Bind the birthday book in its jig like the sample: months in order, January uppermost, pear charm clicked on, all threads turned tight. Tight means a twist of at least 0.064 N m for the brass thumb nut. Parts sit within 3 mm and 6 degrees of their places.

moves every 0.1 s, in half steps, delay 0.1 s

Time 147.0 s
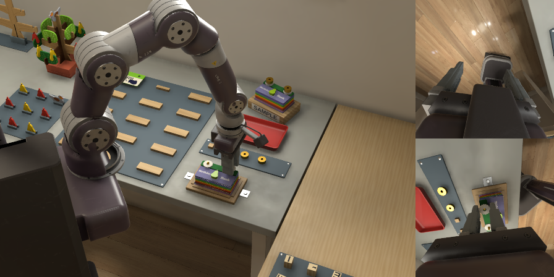C543 R510797537500600500459500409024e482676525 L300786559499600500594501535094e319673522

R498510498
R500504500
hold
hold
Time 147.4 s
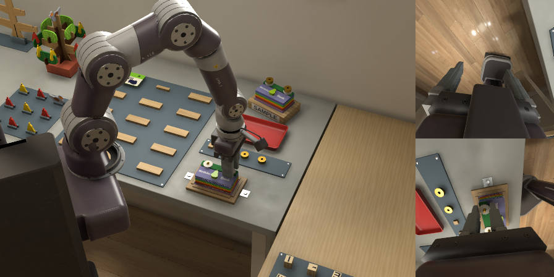C543 R510799537499600500459500409024e483678525 L300786559499600500594501535094e319673522

hold
hold
R500498498500500500516
hold
hold
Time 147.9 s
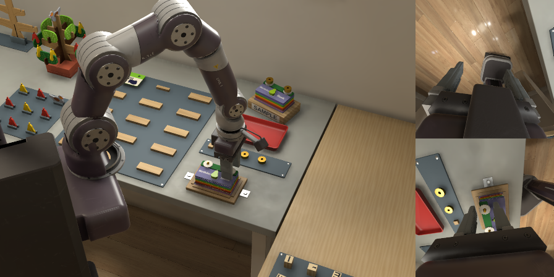C543 R510799537499600500459500409040e483678525 L300786559499600500594501535094e319673522

R498498498
R498492500
R500478500
R506472512500494500496
R513474533500484500500
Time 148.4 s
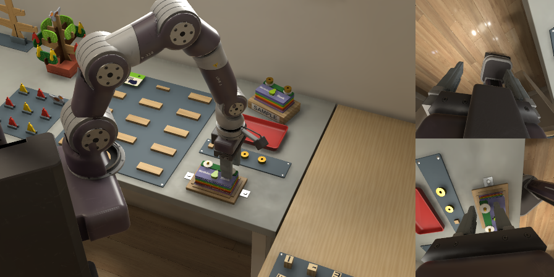C543 R510795538500600500461500408036e481675525 L300786559499600500594501535094e319673522

R522486553500474500500
R529500569502466500500
R529516571502464500500
R529526567502466500500
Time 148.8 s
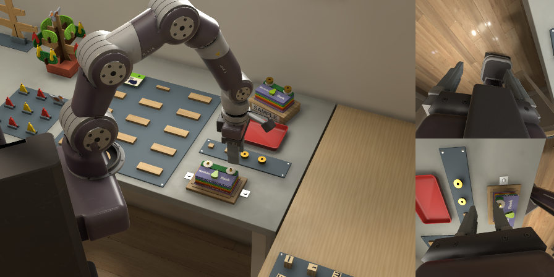C543 R515794549500600500479500402036e483679532 L300786559499600500594501535094e319673522

R524528555500472498500
R515522537502480498500
R505512518502488498500
R504504506
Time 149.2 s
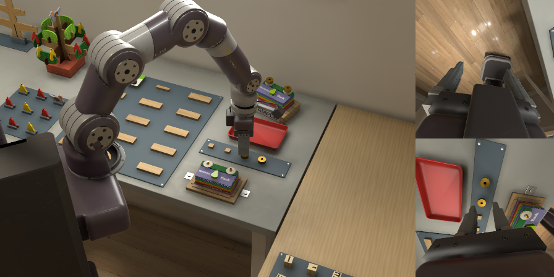C543 R519800560500600500497500400036e486685538 L300786559499600500594501535094e319673522

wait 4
R498498498
hold
hold
R500512498
